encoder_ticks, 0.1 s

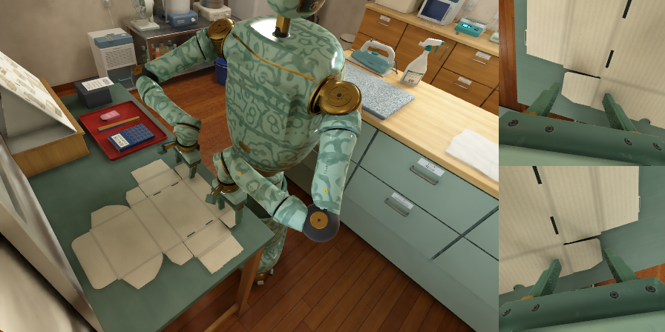R joints 68 30 -93 120 100 -119 132, 333 -114 31, -1 -15 -99, -1 -99 15, 75. L joints 60 35 -85 123 99 -126 130, 334 142 32, 1 15 -99, 0 -99 -15, 75. Torso joints 325. Base. Camera 712 505 785, -54 -45 -71, -73 68 12
2822,2385,991,3410,3187,693,3551,75,2736,2444,1081,3448,3172,613,3529,75,325,0,0,2048

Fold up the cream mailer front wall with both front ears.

2738,2458,1060,3432,3078,801,3420,75,2630,2508,1180,3462,3060,731,3366,75,326,0,0,2048
